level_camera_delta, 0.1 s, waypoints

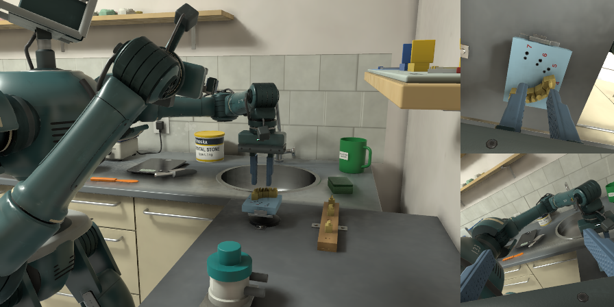R -88 18 683, 6 7 100, 97 23 -7, 110. L 76 277 940, 0 100 0, -96 0 28, 26. Base. Camera 384, 0 22 98, 100 1 0

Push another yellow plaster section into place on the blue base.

R500500500 L586503522499500500500 B500500500
